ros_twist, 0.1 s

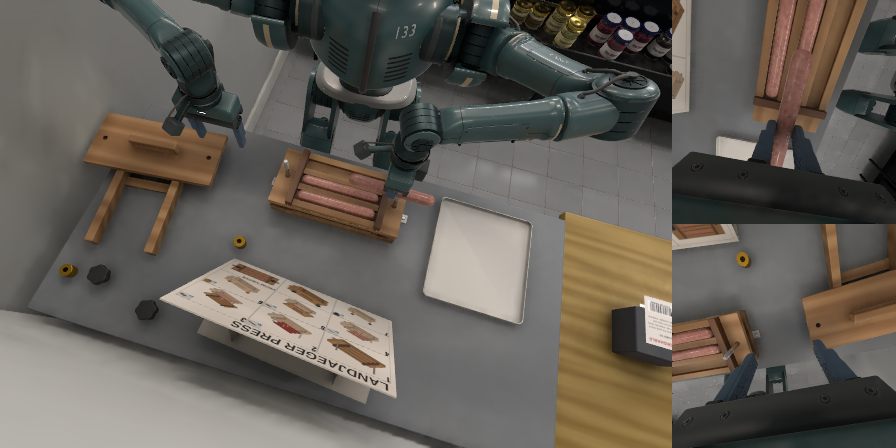R 343 -270 203, -1 0 -100, -5 -100 0, 78. L 364 108 173, 0 0 -100, -100 9 0, 23. Base. Camera 729 18 835, -36 -2 -93, -20 98 6

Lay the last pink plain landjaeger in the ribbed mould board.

right_twist: {linear: {x: 0.000, y: 0.000, z: 0.000}, angular: {x: 0.00, y: 0.00, z: 0.00}}
right_gripper: {position: 0.078}
left_twist: {linear: {x: -0.126, y: -0.203, z: 0.007}, angular: {x: 0.03, y: -0.01, z: 0.05}}
left_gripper: {position: 0.021}
cmd_vel: {linear: {x: 0.000, y: 0.000}, angular: {z: 0.00}}
